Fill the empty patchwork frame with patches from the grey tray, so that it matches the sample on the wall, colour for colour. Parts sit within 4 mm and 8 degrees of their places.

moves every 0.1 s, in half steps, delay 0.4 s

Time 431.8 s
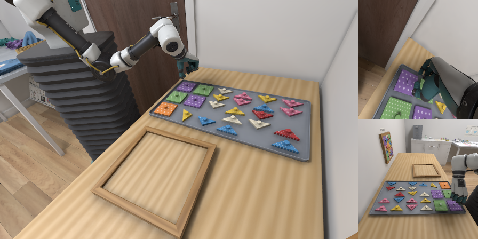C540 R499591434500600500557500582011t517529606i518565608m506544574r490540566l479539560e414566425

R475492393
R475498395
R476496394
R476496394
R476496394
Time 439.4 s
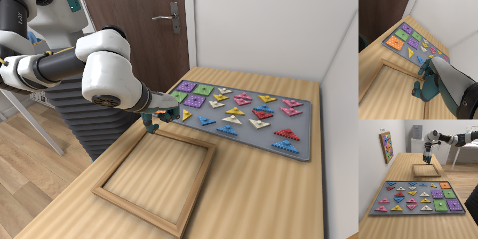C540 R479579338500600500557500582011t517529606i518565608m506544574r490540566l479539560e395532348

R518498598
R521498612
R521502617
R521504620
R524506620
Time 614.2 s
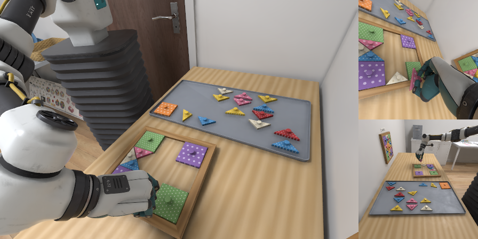C540 R470591292500600500588499548003t518533606i518558608m506544569r490541562l479540556e402523338

R455520542500470500500
R453526535500476500500
R463528525
R477524514
R492514508
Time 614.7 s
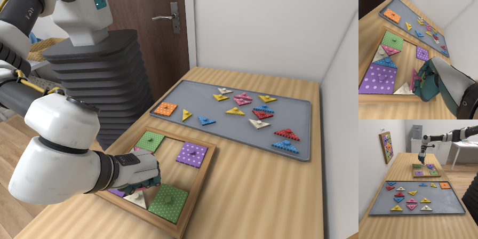C540 R468593304500600499570500572003t518533606i518558608m506544569r490541562l479540556e399524338

R497504506501498501500
hold
R500494503500500500500
R497496503
hold
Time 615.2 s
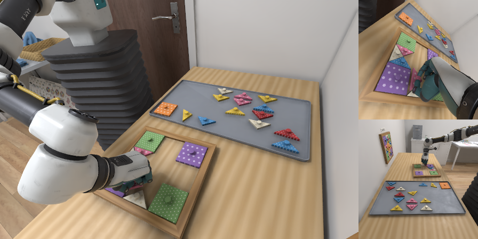C540 R462600308500600500564500577003t518533606i518558608m506544569r490541562l479540556e394522338

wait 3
R497496500
hold
R499496501
hold
hold
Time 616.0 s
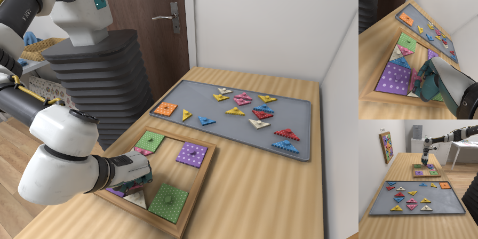C540 R462600308500600500563500578003t518533606i518558608m506544569r490541562l479540556e395523338

hold
R499498504
R499502504
R500508503
R499512501
R496510501
R494506500
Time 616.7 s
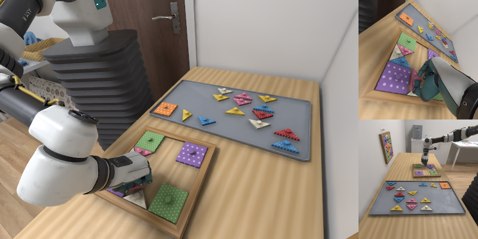C540 R461600308500600500563500578003t518533606i518558608m506544569r490541562l479540556e395523338

R494502500
R494500500
hold
hold
hold
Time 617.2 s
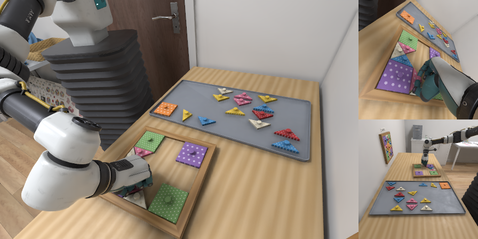C540 R461603308500600500563500578003t518533606i518558608m506544569r490541562l479540556e396526340

hold
Ri500499500
Rt500498500i500502500
Rt500495501i499505500
Rt500495500i499505500
Rt500497500i499505500m500500501r500500501l500500501
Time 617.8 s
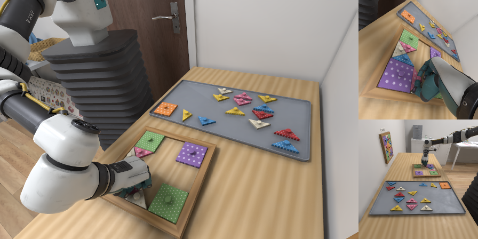C540 R460603307500600500563500578003t518533606i518558608m506544569r490541562l479540556e396526340

Rt500500499m500500502r500500502l500500502
Rt500501500m500500502l500499503
Ri500500499m500500502r500500502
Rm500500502
R499486501m500500502r500500502l500500501
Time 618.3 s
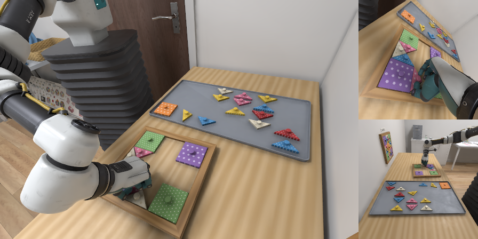C540 R460603307500600500563500578011t518528606i517565608m506544570r490541562l479540556e396526340

R499468501m500500502r500499501
R510452507r500499501
R528444517
R552450530
R576462542
R593476554501502499500
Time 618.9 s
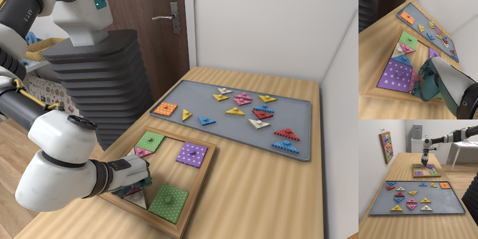C540 R461600307500600500563500577011t518529606i517565608m506543574r490541565l478539559e395524339

R600486561
R598494564500504500500
R596496568
R591496571
R588496576499502499500
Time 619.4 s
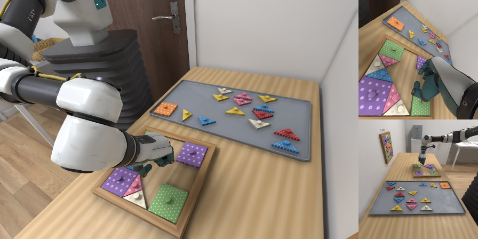C540 R478591316500600500564500577010t518529606i517565608m506543574r490540566l478539559e399526339

R583498581
R581496583499502499500
R576496588500502500500
R572496592500504500500
R566496595
